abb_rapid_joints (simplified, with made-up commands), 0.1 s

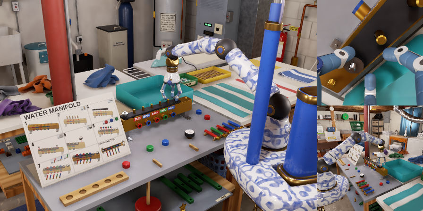R joints -27 51 7 60 -6 71 -2, 571 303 137, -1 -1 -100, 81 59 -2, 44, tips 0 -32 147, 25 14 147, -25 15 146. Torso joints 580. Base. Camera -1051 790 856, 88 -23 -41, -24 -97 2
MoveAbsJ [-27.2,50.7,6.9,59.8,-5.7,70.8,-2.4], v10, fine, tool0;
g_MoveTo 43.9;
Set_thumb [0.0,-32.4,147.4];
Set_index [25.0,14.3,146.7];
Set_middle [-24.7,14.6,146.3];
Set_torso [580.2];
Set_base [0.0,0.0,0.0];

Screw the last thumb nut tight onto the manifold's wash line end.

MoveAbsJ [-27.5,52.2,6.8,57.0,-5.7,71.7,-2.3], v150, fine, tool0;
g_MoveTo 28.8;
Set_thumb [0.0,-20.4,143.4];
Set_index [25.0,14.4,146.6];
Set_middle [-24.0,14.7,146.2];
